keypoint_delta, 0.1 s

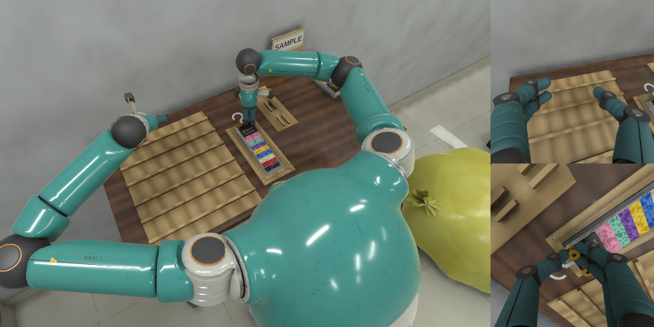R -4 753 699, 0 100 0, -5 0 -100, 8, tips 0 -13 145, 12 12 146, -12 12 147. L -307 625 580, -19 65 74, 97 0 25, 63, tips 0 41 146, 12 -40 147, -12 -40 146. Base. Camera 811, -2 83 56, 100 3 0

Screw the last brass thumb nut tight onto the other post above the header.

R499498499492500505508500497t500497499i500503499m500503499 L500500500505500501496500499t500500500
